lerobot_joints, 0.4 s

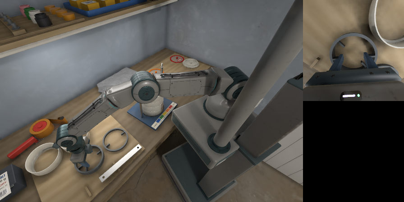R joints -73 76 13 45 -14 61 16, 207 680 38, -1 -1 -100, 92 -38 0, 63. Torso joints 595. Base. Camera -195 511 736, 62 -30 -73, -47 -88 -3
{"j1.pos": -72.9, "j2.pos": 75.7, "j3.pos": 13.2, "j4.pos": 45.3, "j5.pos": -14.4, "j6.pos": 60.8, "j7.pos": 16.0, "grip.pos": 57, "t1.pos": 595.2, "forward.pos": 0.0, "left.pos": 0.0, "turn_left.pos": 0.0}

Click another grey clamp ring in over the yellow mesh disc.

{"j1.pos": -72.8, "j2.pos": 74.8, "j3.pos": 13.2, "j4.pos": 46.3, "j5.pos": -14.4, "j6.pos": 60.7, "j7.pos": 16.1, "grip.pos": 69, "t1.pos": 595.4, "forward.pos": 0.0, "left.pos": 0.0, "turn_left.pos": 0.0}
